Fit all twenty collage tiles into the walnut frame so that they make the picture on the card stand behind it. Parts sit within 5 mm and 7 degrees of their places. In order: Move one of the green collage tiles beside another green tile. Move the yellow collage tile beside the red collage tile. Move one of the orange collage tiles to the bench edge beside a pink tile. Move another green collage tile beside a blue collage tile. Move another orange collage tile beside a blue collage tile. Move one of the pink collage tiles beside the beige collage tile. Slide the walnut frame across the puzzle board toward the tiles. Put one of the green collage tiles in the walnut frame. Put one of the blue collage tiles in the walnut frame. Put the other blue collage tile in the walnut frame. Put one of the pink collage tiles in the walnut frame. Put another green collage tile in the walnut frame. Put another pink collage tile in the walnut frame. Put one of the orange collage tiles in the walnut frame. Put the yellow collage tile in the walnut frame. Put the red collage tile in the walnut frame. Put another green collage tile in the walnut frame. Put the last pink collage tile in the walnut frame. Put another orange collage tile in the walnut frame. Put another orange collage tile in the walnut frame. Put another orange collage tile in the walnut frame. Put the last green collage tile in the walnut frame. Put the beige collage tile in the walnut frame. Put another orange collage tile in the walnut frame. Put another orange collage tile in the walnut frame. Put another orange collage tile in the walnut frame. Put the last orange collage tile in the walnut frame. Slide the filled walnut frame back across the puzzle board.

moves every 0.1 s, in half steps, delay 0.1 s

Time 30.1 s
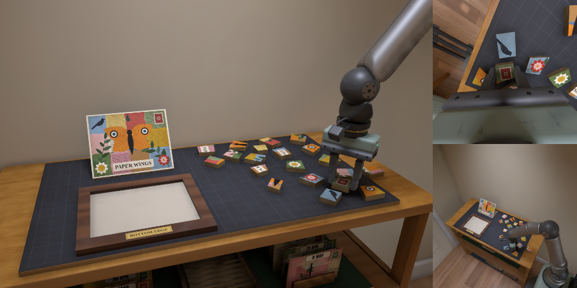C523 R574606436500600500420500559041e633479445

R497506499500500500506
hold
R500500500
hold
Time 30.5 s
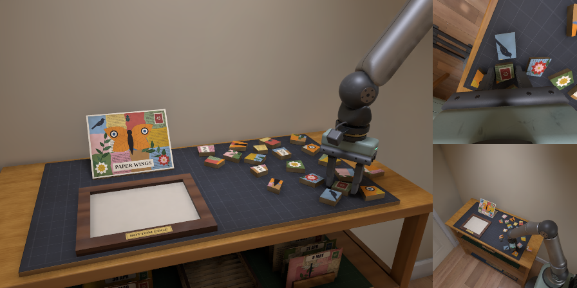C523 R574607436500600500420500559047e632479445

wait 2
R500494500
R500488500500502500500
R496478500500506500500
R487470501500514500511
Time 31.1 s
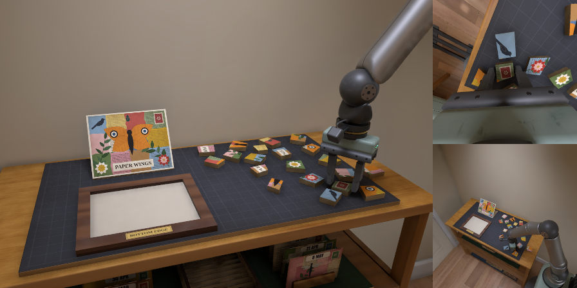C523 R574604436500600500421500561047e634478445

R468472503500536500500
R447482503500558500500
R430494504500576500500
R423498507500588500500
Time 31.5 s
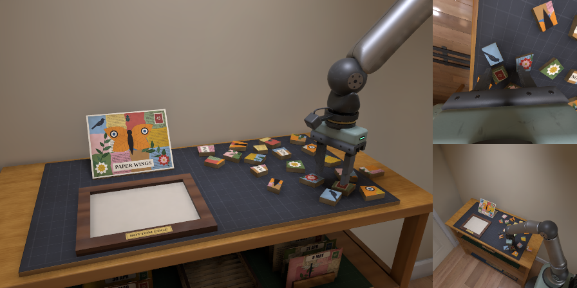C523 R563600436500600500452500588058e630481443

R420500506500592500500
R417500505500592500500
R420502506501590502500
R426504506501584502500
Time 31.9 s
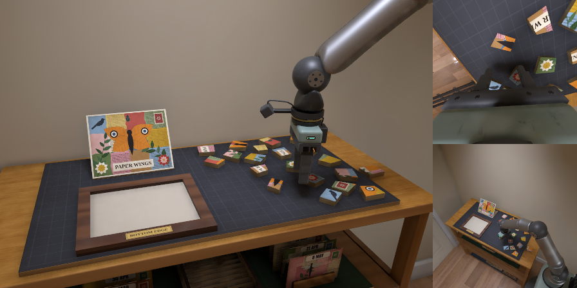C523 R543600438500600500527500596058e618488438

R443504503500568500500
R460504504500546500500
R479502502501524502500
R492502501
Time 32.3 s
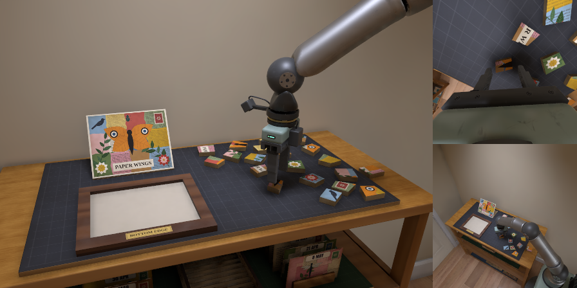C523 R536601439500600500555500584058e612494435

hold
R500500500498500501500
hold
R500500500500500500500
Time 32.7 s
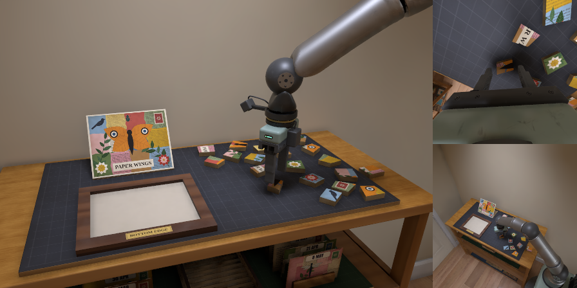C523 R536601439500600500555500584058e612494435

R500502500
R500506500
R500512500
R500520500
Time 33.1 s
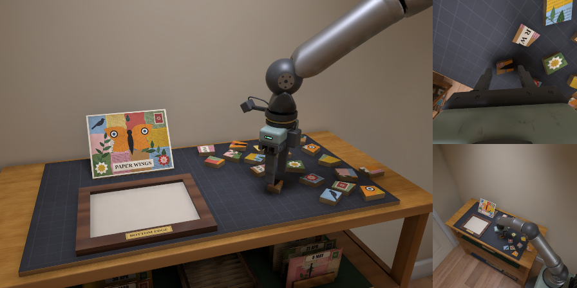C523 R536602439500600500555500584058e611494435

R502526499500502500500
R502522499
R500514500
hold
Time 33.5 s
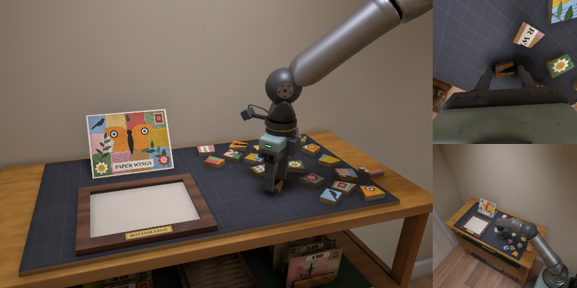C523 R536607439500600500555500583058e610496435

R500502500
R500500500500500500482
hold
hold
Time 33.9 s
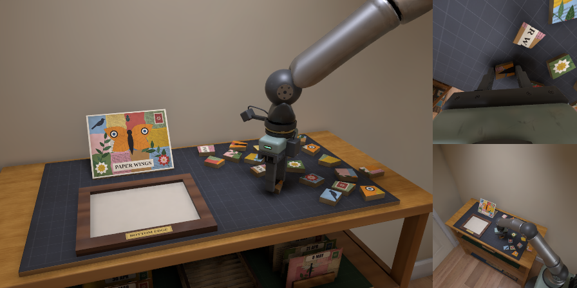C523 R536607439500600500555500583043e610496435

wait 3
R500496500
R500488500
R503476501500498500500
R509468505500492500500
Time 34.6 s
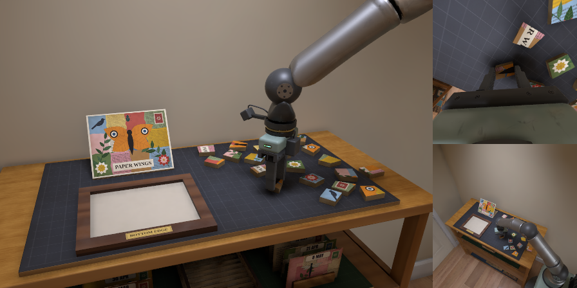C523 R536605439500600500555500583043e611495435

R526470515500474500500
R546478526500456500500
R567488539500436500500
R584496548500422500500
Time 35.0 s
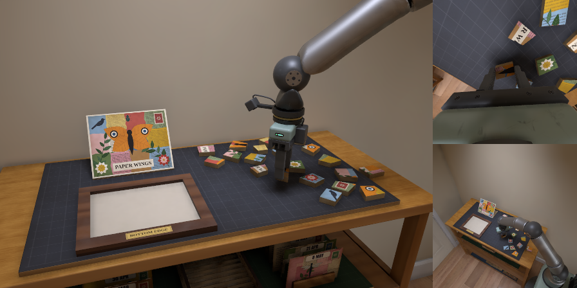C523 R543599443500600500533500594043e619488440

R590500551500416500500
R584502548500418500500
R567508539499434498500
R549514527499454498500
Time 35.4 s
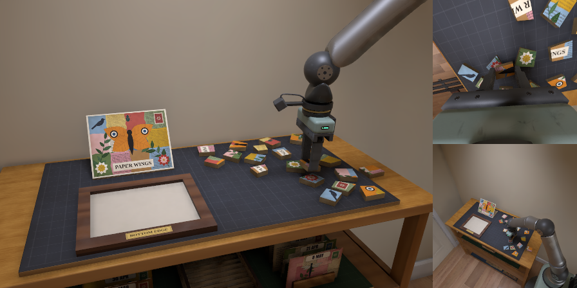C523 R562600454499600500473500596043e630480449

R526522515502474499500
R509524507502490499500
R503524501
R500520500
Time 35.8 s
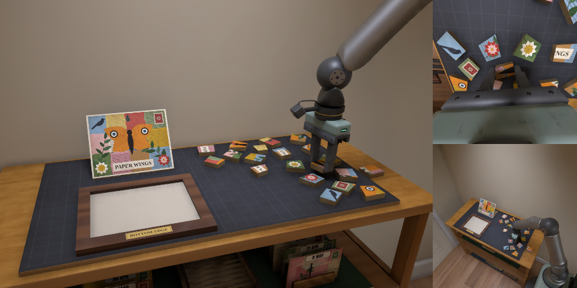C523 R567604456500600500457500590043e629481450

R500512500
R500506500500500500506
R500502500
hold
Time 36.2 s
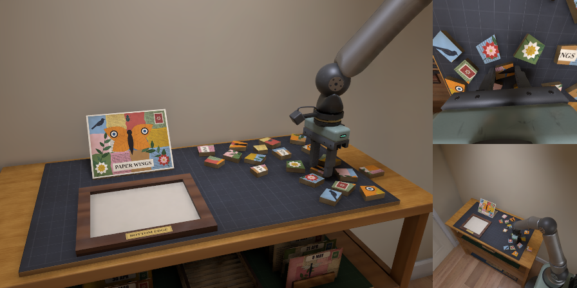C523 R567607456500600500457500590049e628481451

hold
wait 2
R500494500
R498486501500502500500
R491474500500510500500
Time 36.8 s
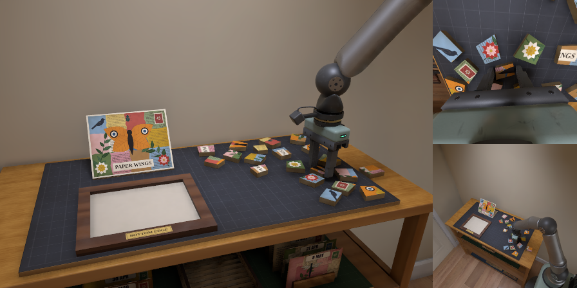C523 R567606456500600500457500590049e629481450

R482468499500524500507
R463474501500548500500
R443486503500572500500
R431496502500588500500
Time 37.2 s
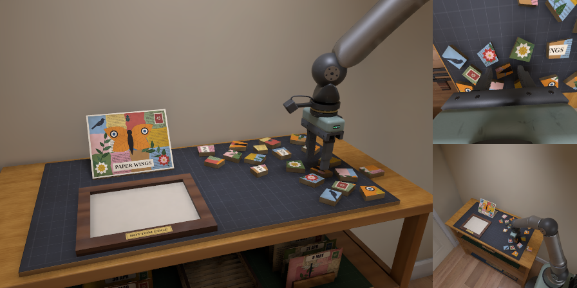C523 R561600457500600500483500599056e627482448

R426500501500596500500
R425500502500598500500
R425500502501598502500
R426500501501596502500
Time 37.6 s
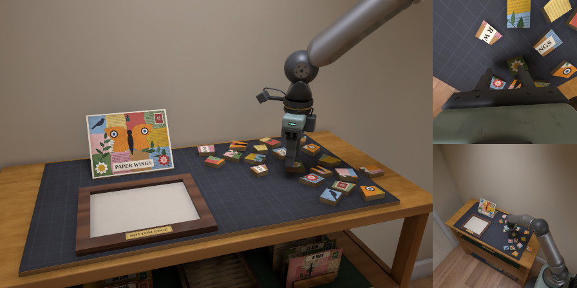C523 R545600457500600500553500585056e615490442

R428502501500592500500
R442506501500576500500
R460506502501556502500
R478504501501530502500
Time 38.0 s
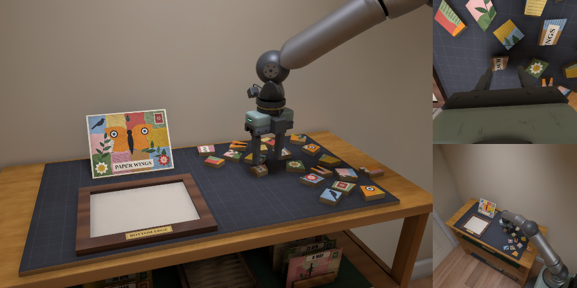C523 R531601457500600500593500537056e607499438

R491502500500510500500
hold
hold
hold
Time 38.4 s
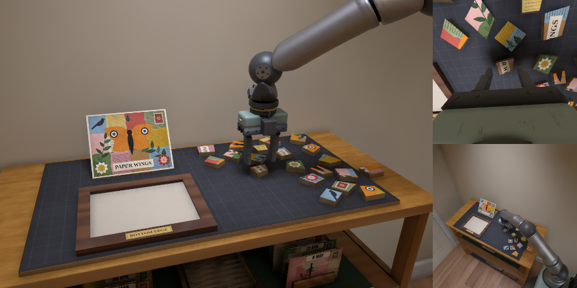C523 R529601457500600500596500529056e606500437

R501506502
R500512500
R502520499
R502526499
R500524500
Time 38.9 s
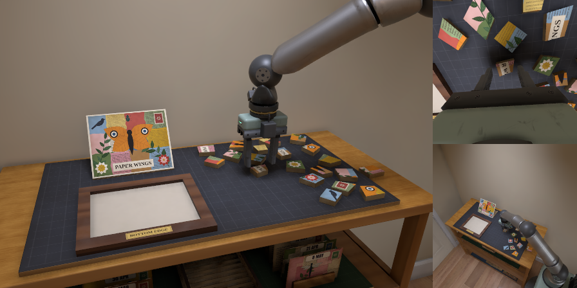C523 R529604457500600500596500529056e604501437

R500516500
hold
hold
R500500500500502500483
